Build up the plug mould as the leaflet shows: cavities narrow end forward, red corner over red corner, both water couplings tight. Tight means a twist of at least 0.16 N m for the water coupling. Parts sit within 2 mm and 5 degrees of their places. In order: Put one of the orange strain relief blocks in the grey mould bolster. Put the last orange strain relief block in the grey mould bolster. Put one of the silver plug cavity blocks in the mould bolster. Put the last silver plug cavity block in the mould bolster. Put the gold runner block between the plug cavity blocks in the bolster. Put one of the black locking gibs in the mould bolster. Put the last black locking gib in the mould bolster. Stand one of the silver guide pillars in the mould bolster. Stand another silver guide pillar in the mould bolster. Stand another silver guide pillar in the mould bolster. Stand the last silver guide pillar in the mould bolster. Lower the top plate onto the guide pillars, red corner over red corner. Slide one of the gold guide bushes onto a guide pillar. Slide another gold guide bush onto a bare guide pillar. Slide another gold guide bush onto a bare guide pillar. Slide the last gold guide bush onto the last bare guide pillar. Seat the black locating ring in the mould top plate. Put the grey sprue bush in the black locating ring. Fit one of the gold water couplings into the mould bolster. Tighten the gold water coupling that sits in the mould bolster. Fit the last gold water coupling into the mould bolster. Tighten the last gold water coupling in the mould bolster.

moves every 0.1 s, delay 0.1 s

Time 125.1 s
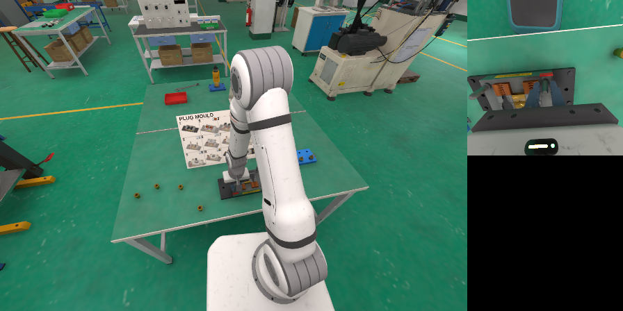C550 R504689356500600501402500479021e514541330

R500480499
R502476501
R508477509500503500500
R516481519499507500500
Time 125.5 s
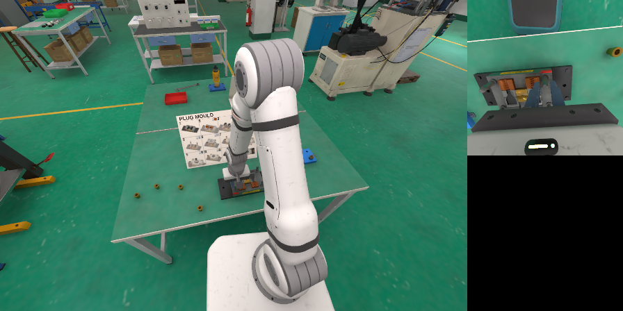C550 R504681356500600501402500479021e516536324

R525487530499510500500
R530492535500512500500
R530496534500512500500
R526498531500511500500
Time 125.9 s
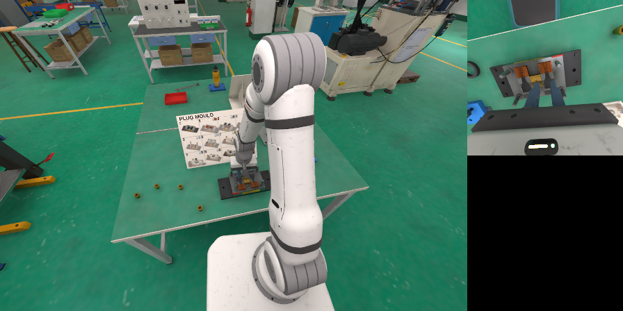C550 R513675367500600500400500492021e523534324

R521499526500508500500
R517499520500505500500
R512499513
R507499509
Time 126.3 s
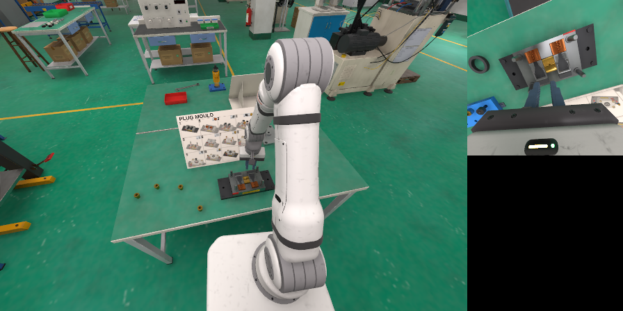C550 R522675378499600499400499504021e529537329

R503500504
hold
hold
hold
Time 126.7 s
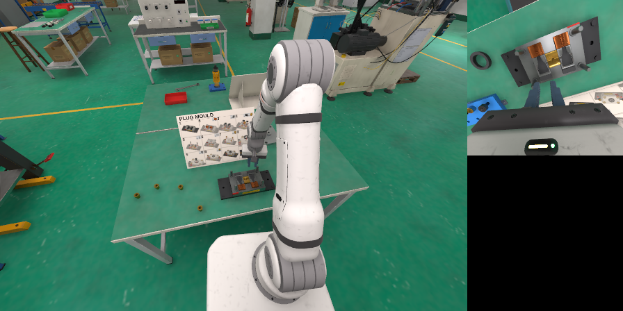C550 R524675380499600500400499505021e530538330

B503500500
B511500500
B522500500
B531500500
B536500500
